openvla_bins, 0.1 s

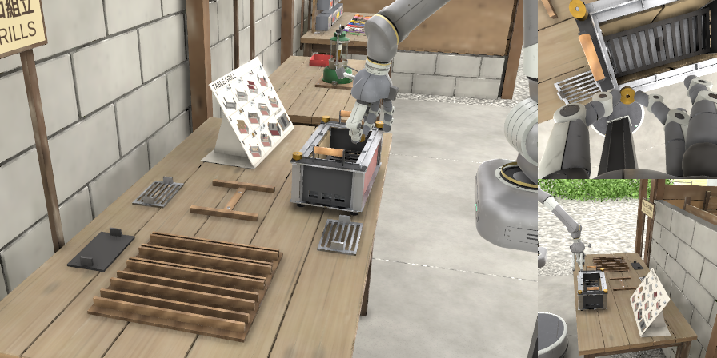R 240 -121 1474, -12 82 56, 60 -39 70, 19, tips 0 -22 175, 30 95 177, 0 20 177, -30 94 176. Base. Camera 724, 1 -91 -41

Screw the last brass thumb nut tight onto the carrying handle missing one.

128 134 121 129 112 121 8 128 128 128 128 128 128 128 128 128 128 128 128 128 128 128
